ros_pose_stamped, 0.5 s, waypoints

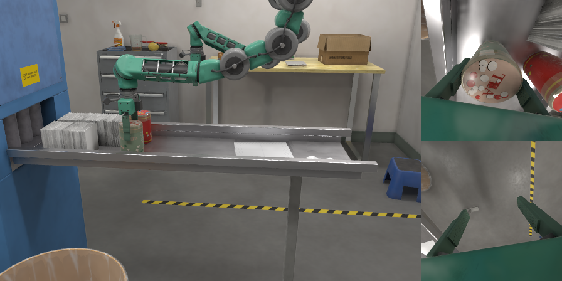R 399 -338 1014, 0 0 -100, 0 -100 0, 104. L 562 253 924, 0 0 -100, 0 -100 0, 85. Base. Camera 122 1570 1375, 10 -94 -33, -99 -11 0
right_pose: {position: {x: 0.3994, y: -0.3379, z: 1.0139}, orientation: {x: -1.000, y: 0.000, z: 0.000, w: 0.000}}
right_gripper: {position: 0.1040}
left_pose: {position: {x: 0.5616, y: 0.2526, z: 0.9240}, orientation: {x: -1.000, y: 0.000, z: 0.000, w: 0.000}}
left_gripper: {position: 0.0853}
base: {forward: 0.0000, left: 0.0000, turn_left: 0.000}

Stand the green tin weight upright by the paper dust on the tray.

left_pose: {position: {x: 0.5616, y: 0.2527, z: 0.9339}, orientation: {x: -1.000, y: 0.000, z: 0.000, w: 0.000}}
left_gripper: {position: 0.0700}
